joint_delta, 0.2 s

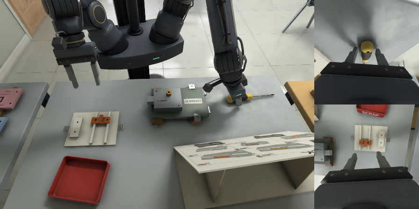R joints 38 4 46 118 140 -45 35, 430 -245 162, 38 -4 -93, -12 -99 0, 60. L joints -21 49 -28 88 -34 50 106, 542 290 21, 5 44 -90, -99 14 1, 55. Torso joints 422. Base. Camera 870 -126 582, -56 15 -82, 28 96 -2

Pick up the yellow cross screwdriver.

L501503499502499493503500 B500500500
